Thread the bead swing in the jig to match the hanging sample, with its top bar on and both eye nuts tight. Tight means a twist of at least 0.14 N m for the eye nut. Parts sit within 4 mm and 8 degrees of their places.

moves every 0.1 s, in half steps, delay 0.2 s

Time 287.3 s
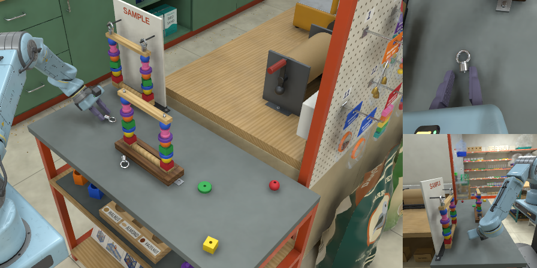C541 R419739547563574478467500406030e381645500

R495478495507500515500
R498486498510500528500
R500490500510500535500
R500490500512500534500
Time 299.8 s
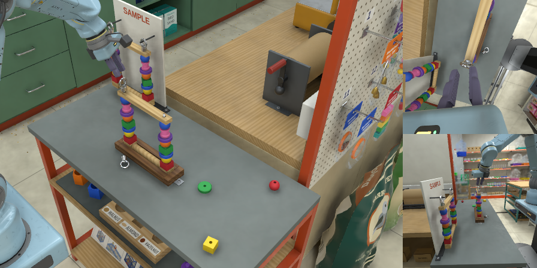C541 R446670510533594492477500403020e401584446

R504504499508492537500
R502504500506488536500
R504502501503458524500
R504502501500424508500
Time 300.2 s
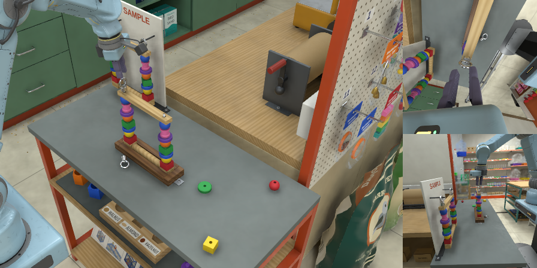C541 R446670509507600499482500402020e410586444

R502500500500408500500
R502500502500408500500
R504502501500432500500
R502500502500458500500
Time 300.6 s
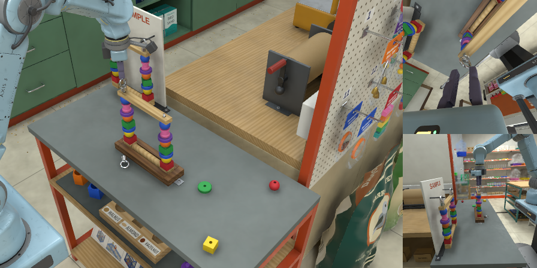C541 R447670510500600500537500407020e415586442

R500500500500470500500e517504492
R502502500498472500500e539510483
R504502499498472500500e560516474
R502500500500472500500e569522468
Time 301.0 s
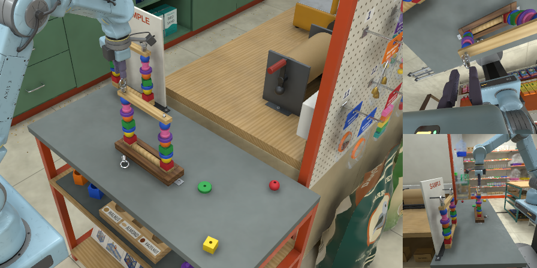C541 R447671510500600500566500425020e420588440

R502498500502478500500e556520473
hold
hold
hold
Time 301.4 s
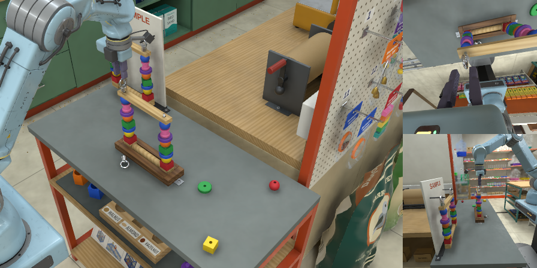C541 R448671510500600500578500437020e431591435

hold
hold
R501522504
R502540508
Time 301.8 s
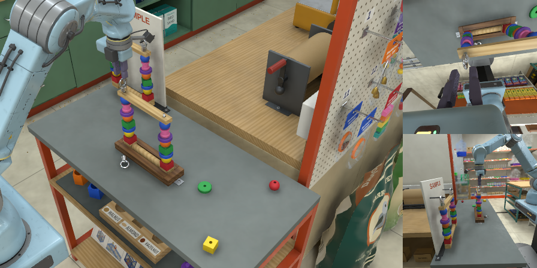C541 R448671510500600500578500437020e430591435

R498536509
R493516508500506500480
R493504504500542500500
R496502501500582500500
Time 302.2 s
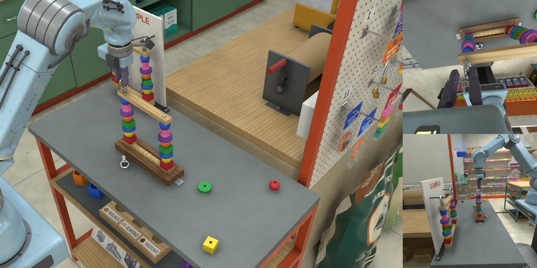C541 R447677511500600500577500436020e432593438

R496500499500600500500
R496500499500604500500
R496500501500606500500
R496500501500606500500
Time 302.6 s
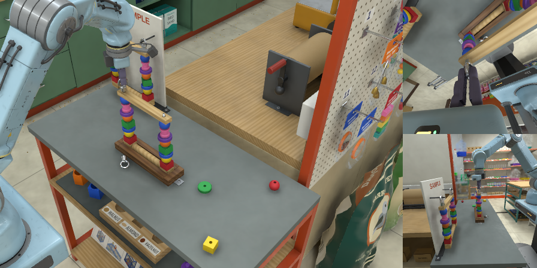C541 R447677511500600500519500402005e427591440

R496500501500604500500
R494500501500604500500
R495500503500604500500
R497500503500604500500
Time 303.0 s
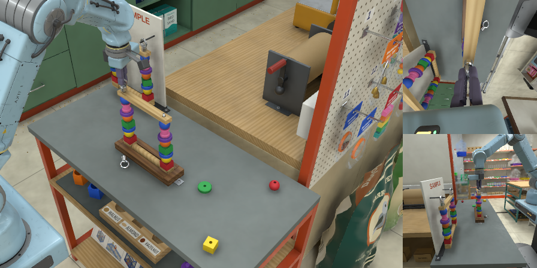C541 R446677511500600500436500423005e422590443

R497500505500604500500
R497500505500604500500
R499500504500606500500
R499500504500604500500
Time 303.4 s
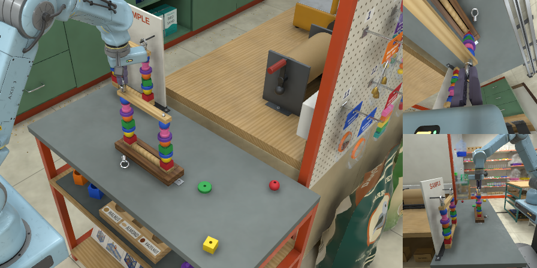C541 R446677512500600500402500481005e417589445

R501500504500604500500
R501500504500604500500
R500500502500604500500
R500500502500604502500
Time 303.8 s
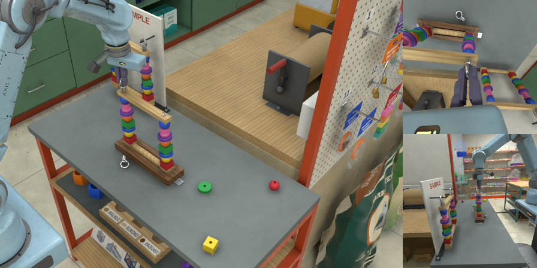C541 R446677513500600500417500556005e412589449

R500500502500606502500
R502500502500606500500
R502500502500606500500
R502500500500604502500
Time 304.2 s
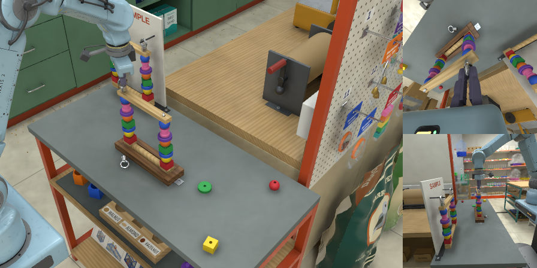C541 R446677513500600500482500598005e407589451

R502500500500604502500
R502500500500604502500
R502500500500604500500
R502500498500604500500
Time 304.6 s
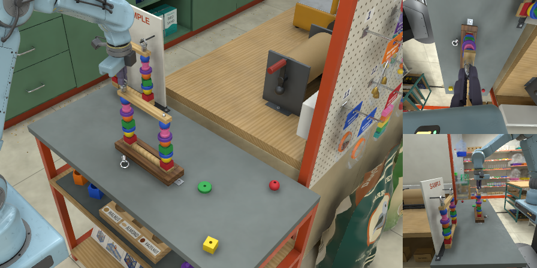C541 R447677513500600500556500583005e403590455

R500500498500604500500
R500500498500604502500
R500502498500604502500
R499502496500604500500
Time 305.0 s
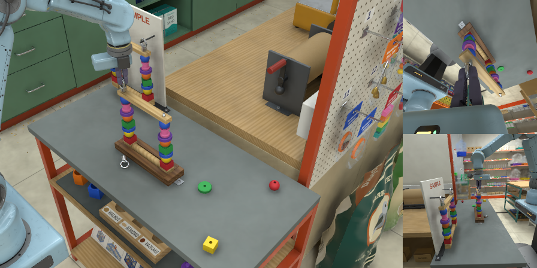C541 R447677512500600500600500509005e398591458

R497502497500604500500
R498502498500598500500
R500502498500560500500
R498500500500522500500
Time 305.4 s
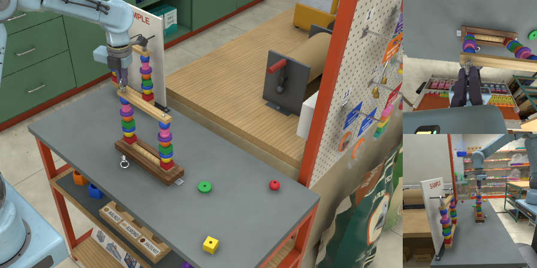C541 R447677512500600500584500446005e392593462

hold
R500502500
R500502500500500500514
hold
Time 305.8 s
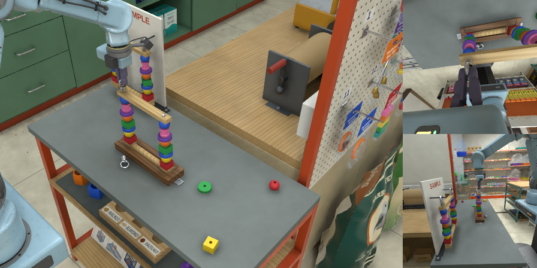C541 R447677512500600500578500438005e391593463

hold
hold
R500496500500498500500
R505478497500484500500
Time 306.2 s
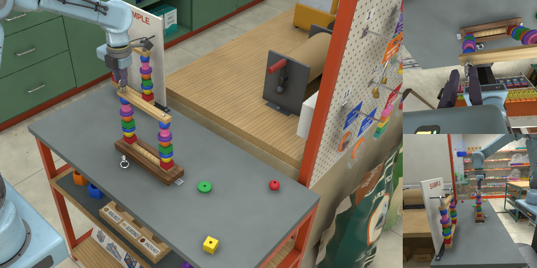C541 R447678512500600500578500438020e391593463

R509462496500466500500
R507470496500436500500
R502492498498408500500
R502500500500396500500
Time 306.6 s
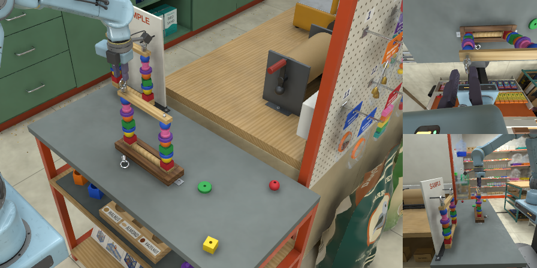C541 R448672511500600500592500461020e393591459

R502500500500394500500
R500500500500394500500
R500500500500394500500
R500500500500394500500
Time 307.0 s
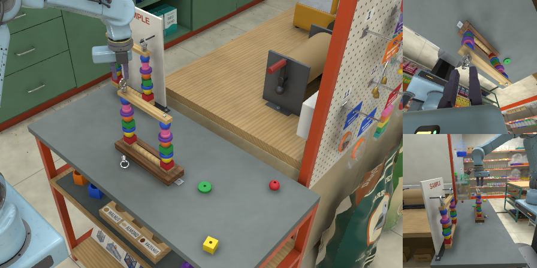C541 R448672511500600500592500538020e399589455

R500500500500394500500
R500500500500396500500
R500500498500394500500
R500500498500394498500
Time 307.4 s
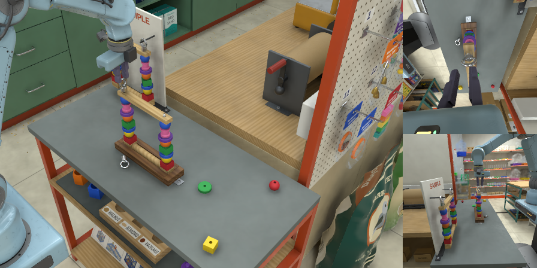C541 R448672511500600500537500593020e404588451

R500500500500394498500
R498500500500394500500
R500500500498394500500
R500500500500394500500
